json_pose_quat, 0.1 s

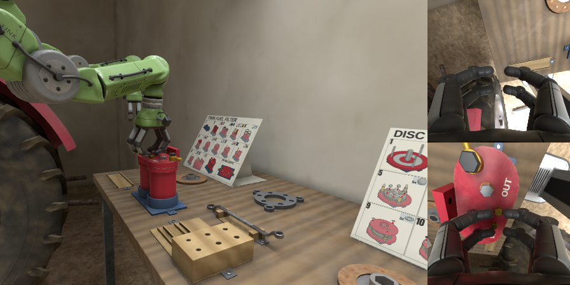R 451 32 956, -4 13 -99, -97 -26 0, 14, tips 19 -15 130, 18 15 131, -18 14 130, -18 -14 130. L 529 458 1032, 0 0 -100, -24 -97 0, 15, tips 19 15 131, 18 -16 131, -18 -15 131, -18 16 131. Base. Camera 195 -734 1109, 54 83 -14, 84 -54 2
{"right": {"position": [0.451, 0.032, 0.956], "rotation": [0.041, -0.791, 0.608, 0.057], "gripper": 0.014, "thumb": [0.019, -0.015, 0.130], "index": [0.018, 0.015, 0.131], "middle": [-0.018, 0.014, 0.130], "ring": [-0.018, -0.014, 0.130]}, "left": {"position": [0.529, 0.458, 1.032], "rotation": [0.002, 0.993, -0.119, -0.002], "gripper": 0.015, "thumb": [0.019, 0.015, 0.131], "index": [0.018, -0.016, 0.131], "middle": [-0.018, -0.015, 0.131], "ring": [-0.018, 0.016, 0.131]}, "base": [0.000, 0.000, 0.000]}

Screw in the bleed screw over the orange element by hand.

{"right": {"position": [0.444, 0.028, 0.956], "rotation": [0.024, -0.921, 0.382, 0.065], "index": [0.018, 0.014, 0.131], "middle": [-0.018, 0.015, 0.131], "ring": [-0.018, -0.014, 0.131]}, "left": {"thumb": [0.019, 0.016, 0.131]}}
